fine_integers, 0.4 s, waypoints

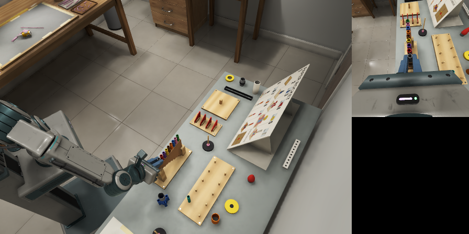R 422 -376 930, 71 26 -66, 34 -94 0, 11. Base. Camera 336 -794 1785, 25 52 -81, 82 -56 -11
42212,-37631,93001,-26926,-4776,-12279,1125,0,0,0

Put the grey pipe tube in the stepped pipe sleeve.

42293,-37574,92823,-26953,-4828,-12206,731,11,0,-3
